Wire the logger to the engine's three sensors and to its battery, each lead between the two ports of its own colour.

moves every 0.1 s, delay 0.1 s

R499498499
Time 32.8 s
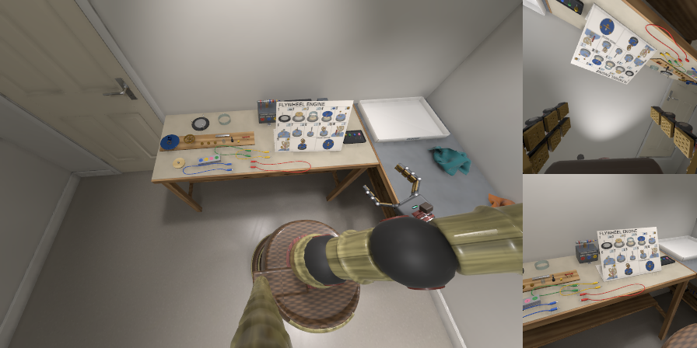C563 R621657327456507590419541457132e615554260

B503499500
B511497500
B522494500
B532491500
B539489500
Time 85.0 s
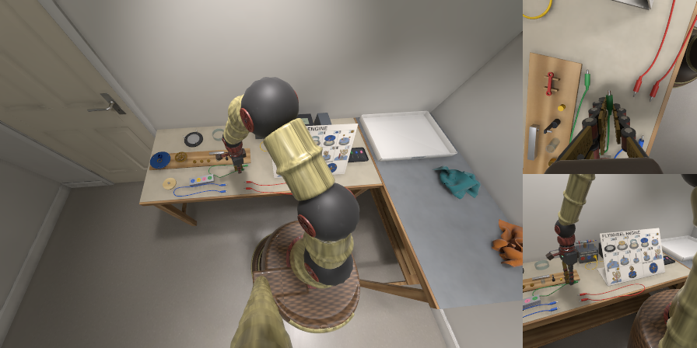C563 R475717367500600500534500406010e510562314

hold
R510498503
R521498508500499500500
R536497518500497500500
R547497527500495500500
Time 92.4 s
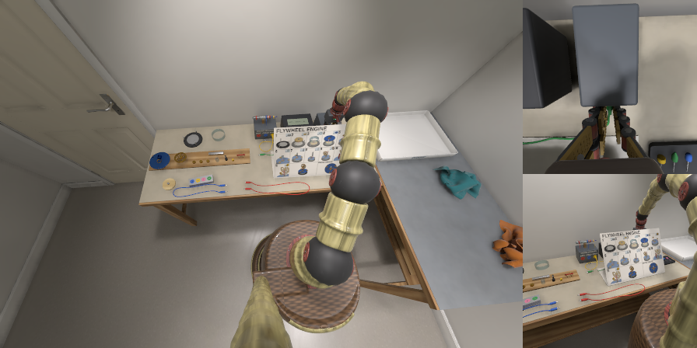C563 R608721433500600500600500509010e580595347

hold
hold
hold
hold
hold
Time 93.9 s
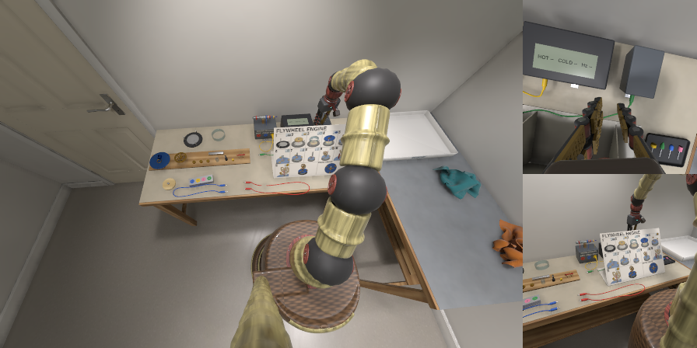C563 R585694431502599512591493540026e566569334

R432492492507473497500
R432497492504471497500
R432498492501470497500
R432499491496470497500
R432500489493470497500
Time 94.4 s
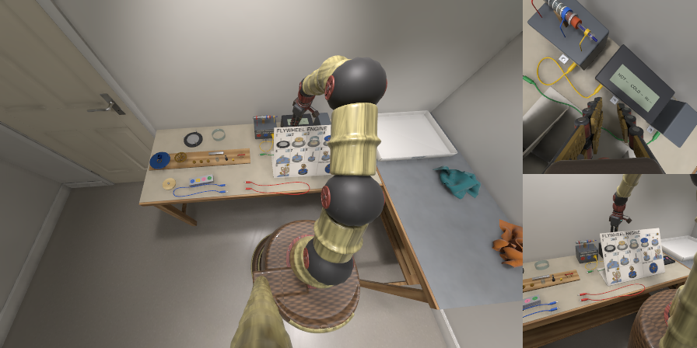C563 R549692428500598518559485580026e550562329

R432502488494470498500
R433504485496471498500
R438508480496473499500
R445514475495475499500
R462523470492479499500
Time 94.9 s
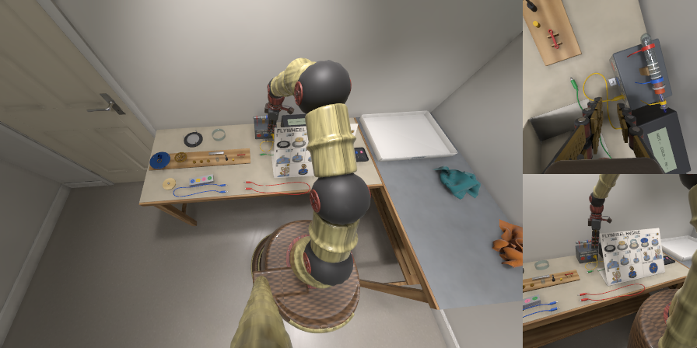C563 R516697419498600508511492599026e535565330

R480530466489483498500
R494536465488485498500
R500539467490487499500
R502537476493492499500
R502532486
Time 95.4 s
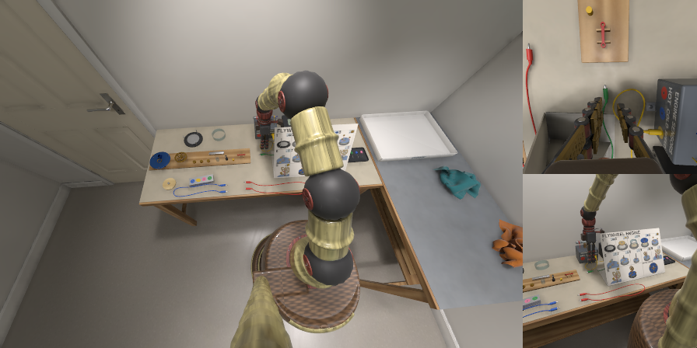C563 R510715403502599490486510599026e529574335

R501524494
R501517497
R501506500
R501501499
hold
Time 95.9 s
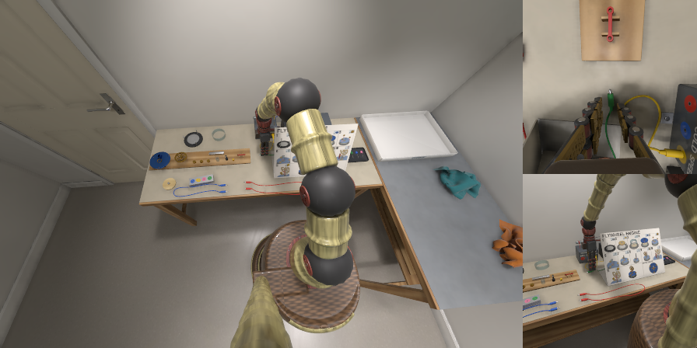C563 R510724402502599489486511598026e528578337

hold
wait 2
R502498500
R503498500
hold
hold
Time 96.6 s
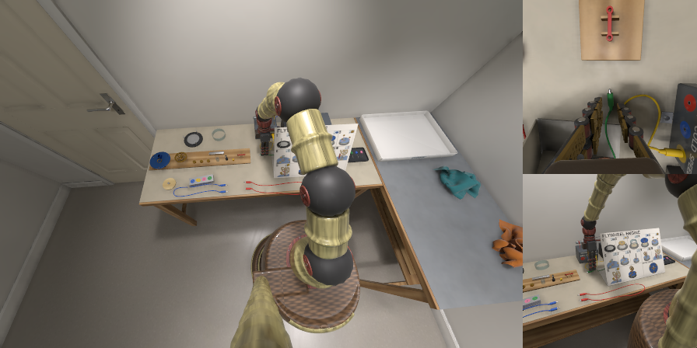C563 R511724402502599490486511598026e528578338

hold
R501500499500499500494
R502502499500498500500
R502503499500498500500
R503503499500498500500
R502504499
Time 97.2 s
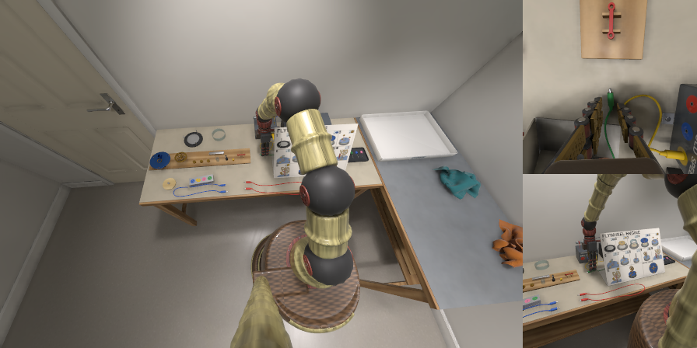C563 R511725402502599489484511598026e528580338

R502504499
R501504499
R501504499
hold
R501500499
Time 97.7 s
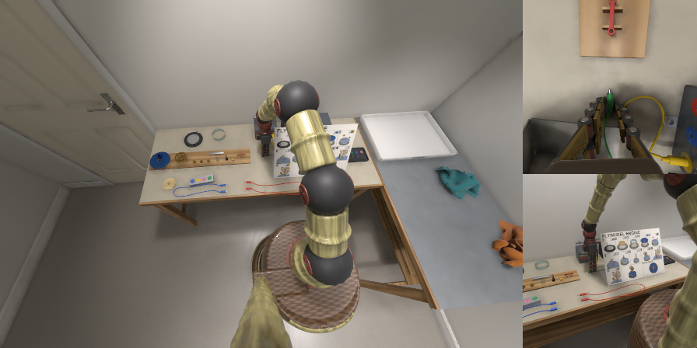C563 R511728402502599489483511598020e528581339

R501499499500499501480
hold
R501499499500500500500
hold
hold
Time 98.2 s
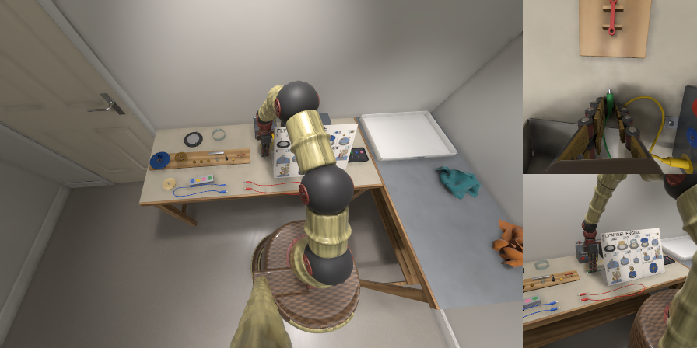C563 R511728402502599489483511598014e528582339

hold
hold
hold
hold
R501496499
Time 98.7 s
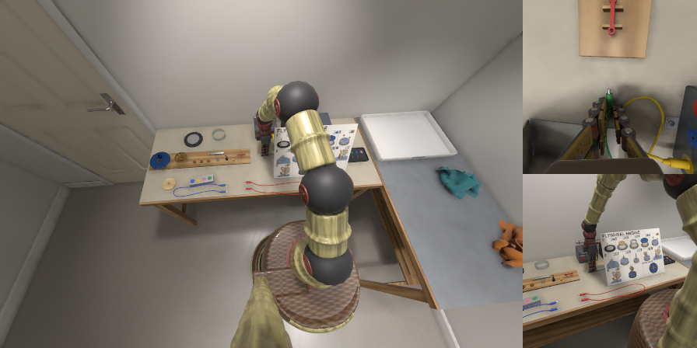C563 R511728402502599489483511598010e528582339

R501493499
R501492499
R501492499
R501492499
R501492499
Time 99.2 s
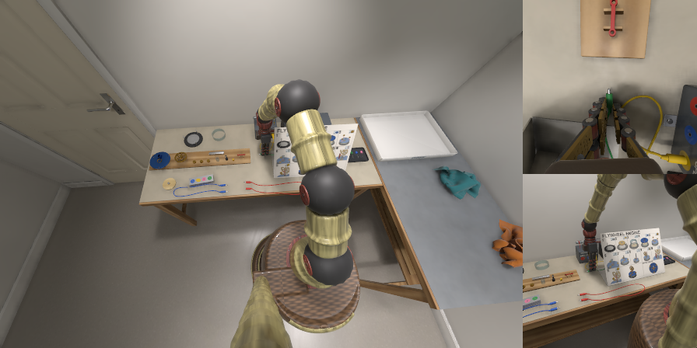C563 R511726402502599489483511598010e528580338

R501492499
R501492499
R501492499
R501493499
R501493499
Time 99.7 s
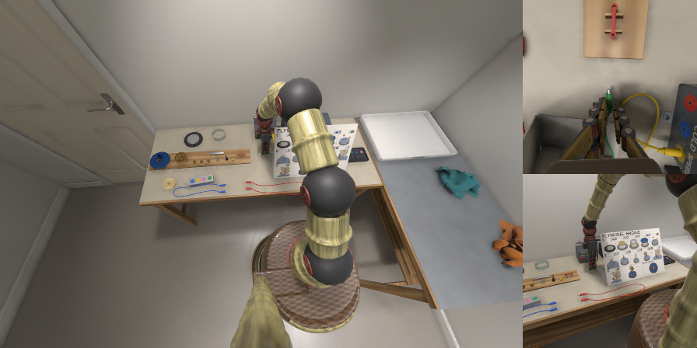C563 R512723402502599489483511598010e528578337

R501492499
R501492499
R501492499
R501492499
R500492499
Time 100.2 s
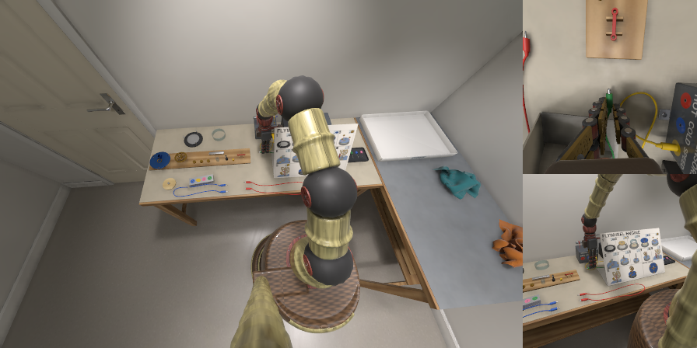C563 R512720402502599489483511598010e529576336

R500492499
R501492499
R501492500
R501493500
R501493499
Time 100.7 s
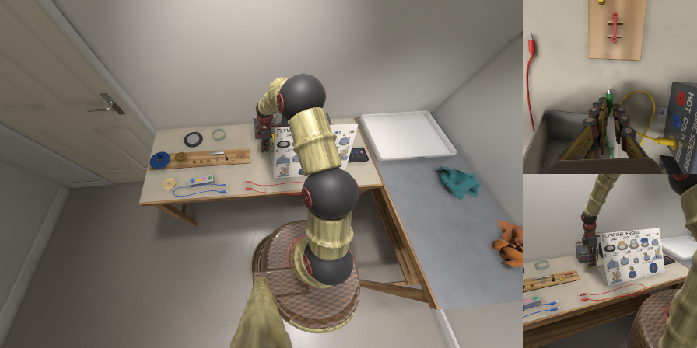C563 R511716402502599489483511598010e529574335

R501493499
R501494499
hold
hold
hold
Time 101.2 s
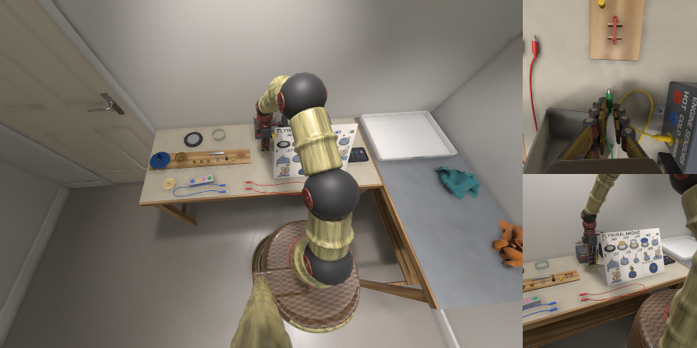C563 R511715402502599489483511598010e529573334

R502496508
R504493518502501501500
R514491527505506501500
R527492528508513501500
R544493526508523500500
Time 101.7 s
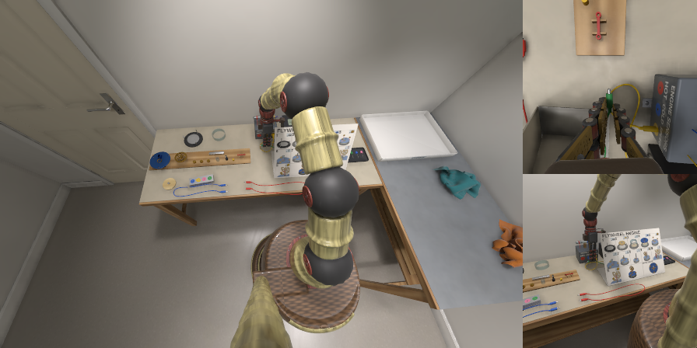C563 R517712412501600495491505600010e533574336

R557495520506530500500
R565498515503534500500
R568499512501534500500
R569501510500526499500
R569502509500516499500
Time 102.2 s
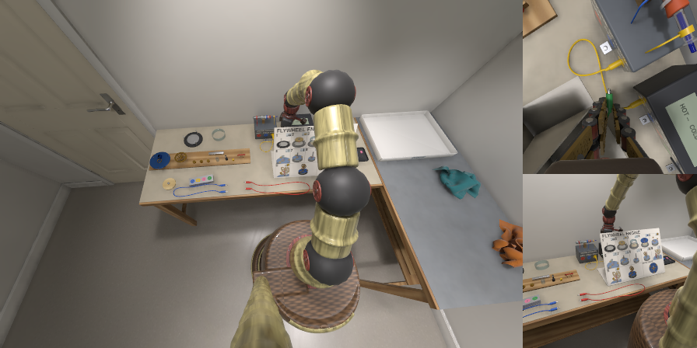C563 R549712420500600500545500589010e550575339

R568505510500508499500
R565507510500506499500
R549508507500520499500
R530507504501537500500
R517506502501544499500
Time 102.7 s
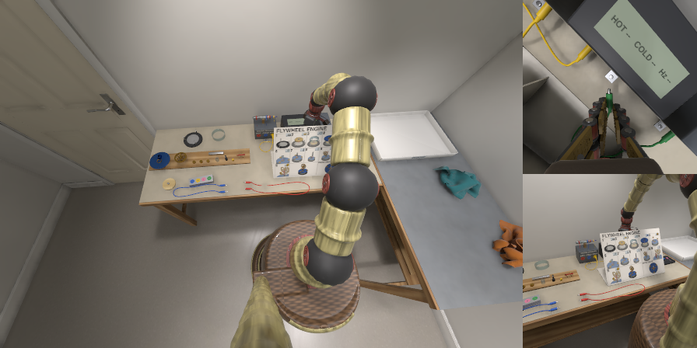C563 R577717424499600500573501569010e563581342

R512506502500541499500
R509506502500535500500
R506506501500529500500
R504504501500521500500
R503502500500515500500
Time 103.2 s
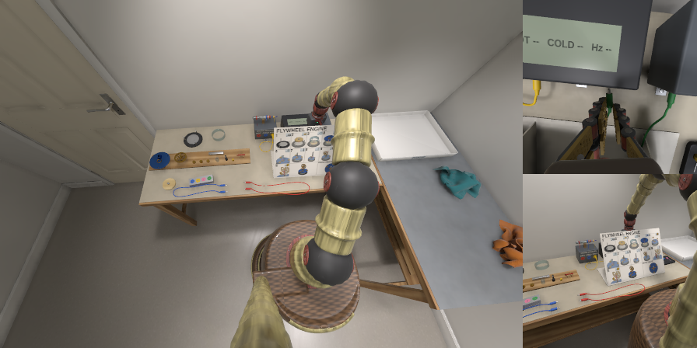C563 R582721426500600499599500514010e566585344

R501500500501508500500
hold
hold
hold
hold
hold
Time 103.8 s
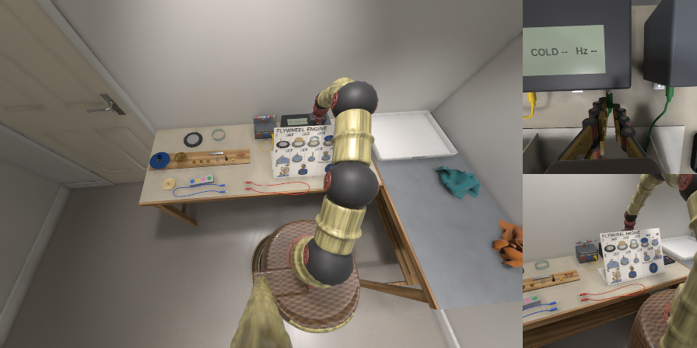C563 R582721426500600500600500510010e567585344

R498498498
hold
hold
Re500504508
hold
R500498500
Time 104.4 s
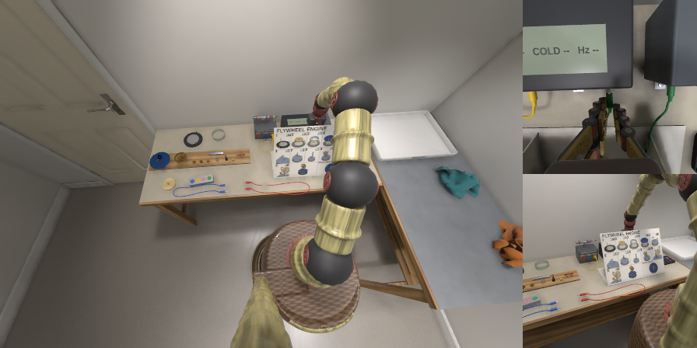C563 R582721426500600500600500510010e567585344

R500497501
R500496503
R499497504
R499498505
R499498505
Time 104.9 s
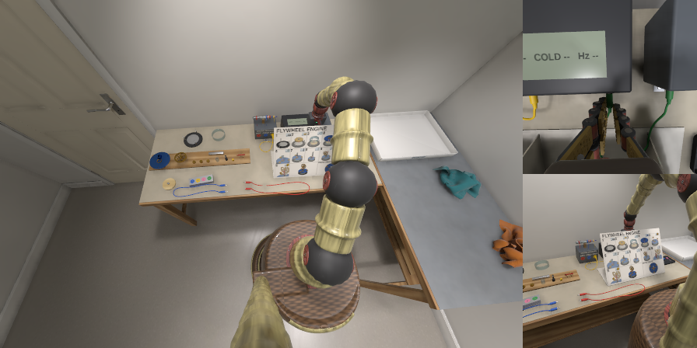C563 R582721428500600500600500510010e566586345

R499498505
hold
hold
hold
R499498504
R499497506
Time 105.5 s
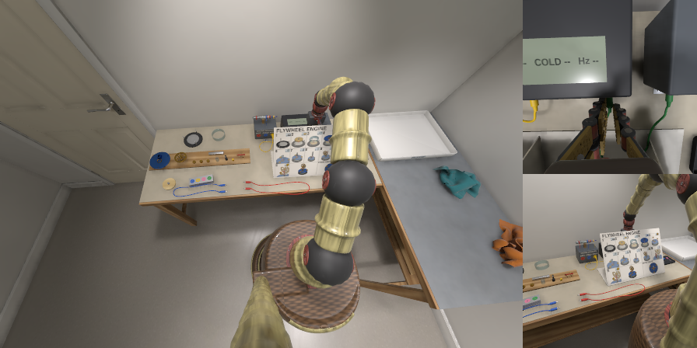C563 R582720429501600499600500510010e566587347

R499496509
R499496510
R499498504
hold
hold
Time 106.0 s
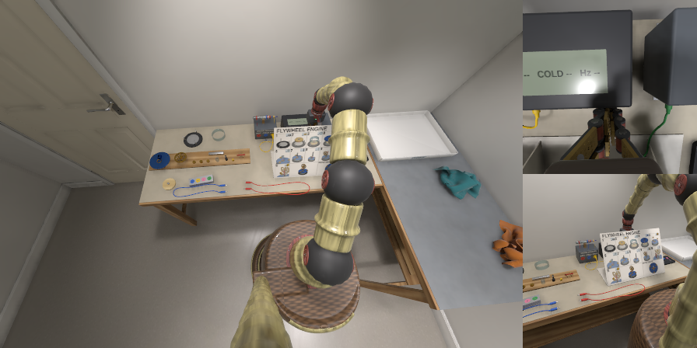C563 R581720432500600500600500510000e566588346

hold
hold
R500498499500500500522
R500498497
R500498495
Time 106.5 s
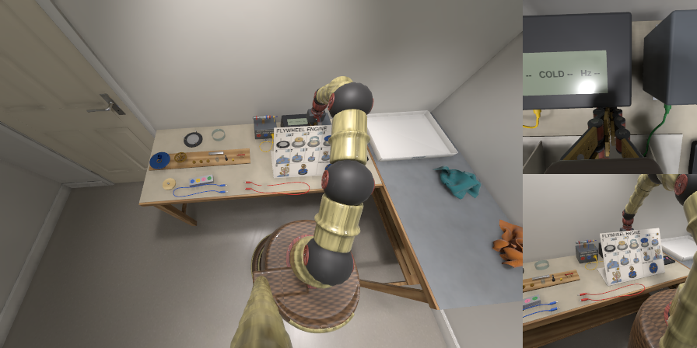C563 R581720432500600500600500510000e566588346

R500498493500501501500
R500498492
R500499494500500500500
hold
hold
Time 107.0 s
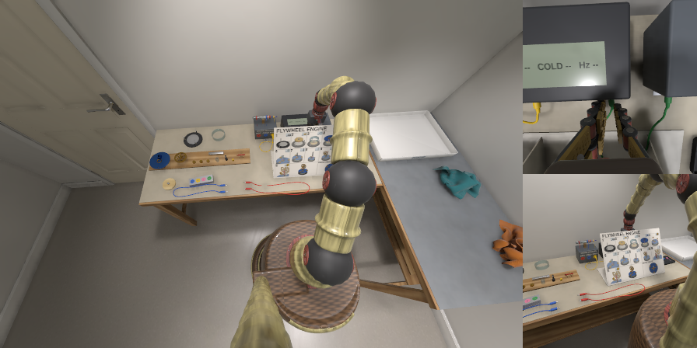C563 R582720430500600500600500509022e567586346

hold
hold
hold
R501499499500496500500
R502502500500492500500
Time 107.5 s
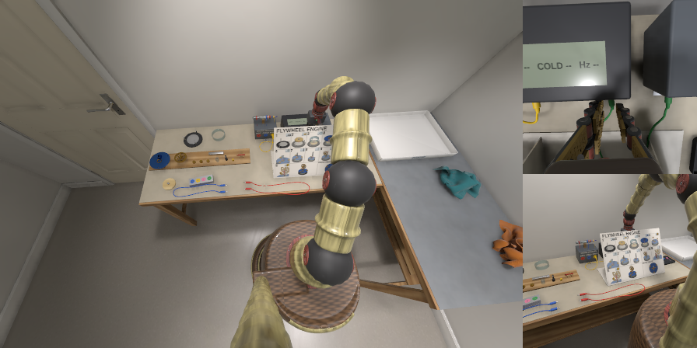C563 R582720430500600500599500511022e567587346

R503506500500492500500
R502510499500495500500
R500510499
R499509499
R499505499
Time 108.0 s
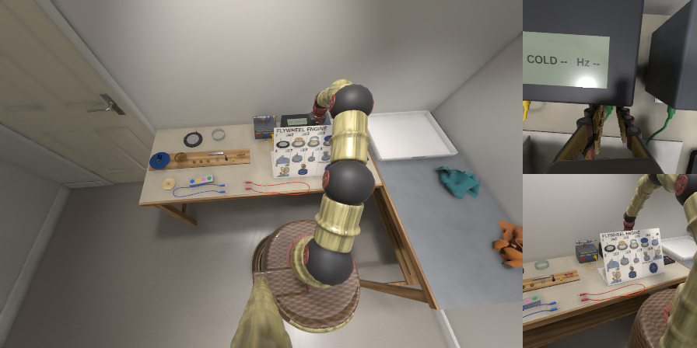C563 R583725430500600500598500519022e567590347

hold
hold
R500497498501500500478
hold
R500498499
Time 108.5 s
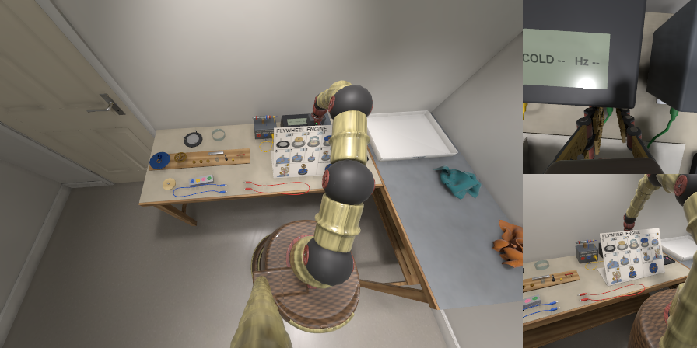C563 R583726430500600500598500519022e567590347

hold
hold
hold
R499498499
hold
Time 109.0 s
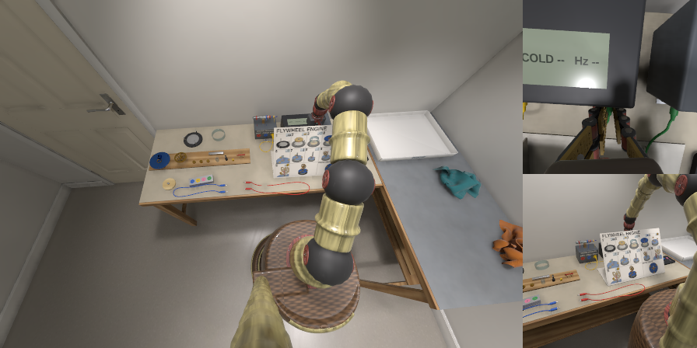C563 R583726430500600500598500519010e567590347

hold
R500499496
R501501492
R501504490
R501504491
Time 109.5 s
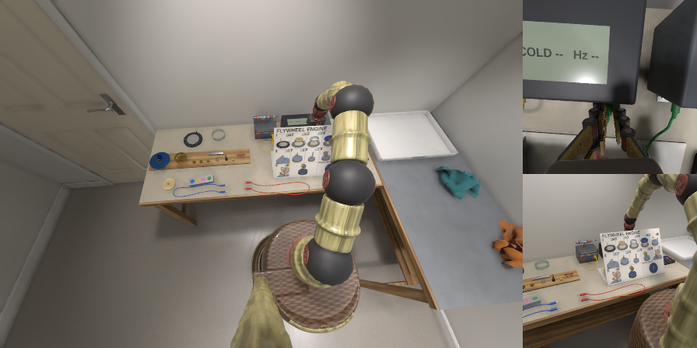C563 R583727427500600500598500519010e568590347

R501502494
hold
hold
hold
R499499499
R500501499
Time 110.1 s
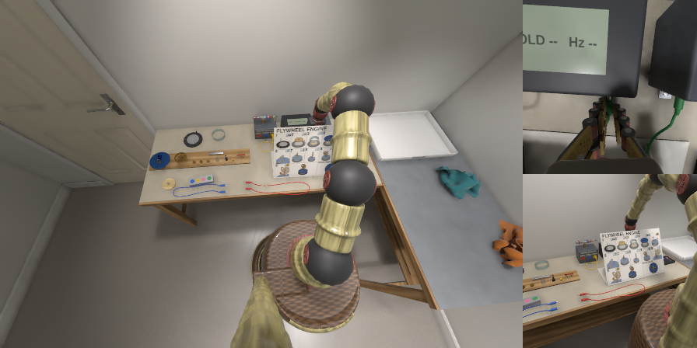C563 R583728426500600500598500519010e568590346

R500503499
R500504499
R499504499
R499504499
R500498499
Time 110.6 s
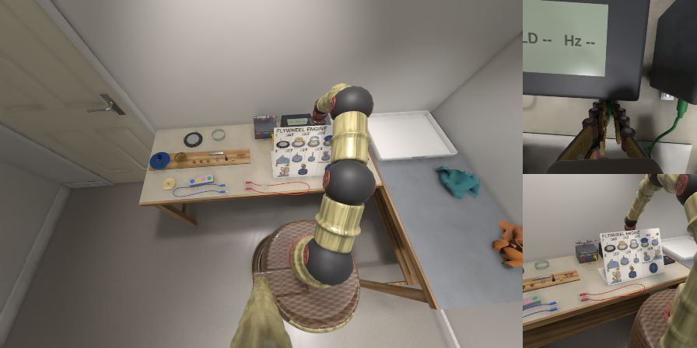C563 R583730427500600500598500519010e568591348

hold
hold
R499499498
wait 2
R500498498500500500510
R500498498500500500509
hold
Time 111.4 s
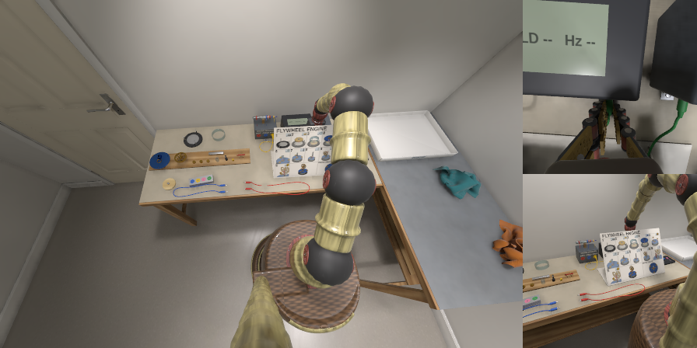C563 R583730426500600500598500519010e568591347

hold
hold
R499498500
hold
hold
